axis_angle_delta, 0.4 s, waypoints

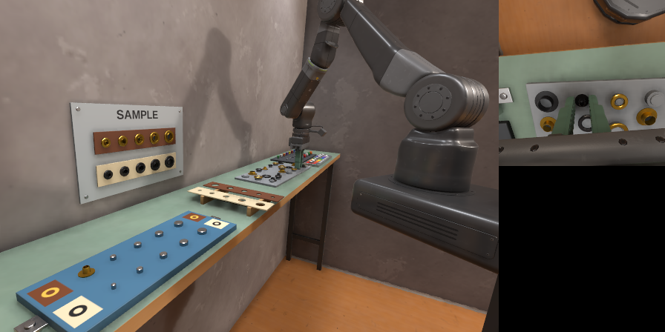R 578 -69 24, 0 0 -100, -52 85 0, 19. Base. Camera -217 654 244, 83 -51 -22, -51 -86 5

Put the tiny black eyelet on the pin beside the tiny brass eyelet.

position: 0.0 0.0 0.4; gripper: 0.0
base: 0.0 0.0 0.0
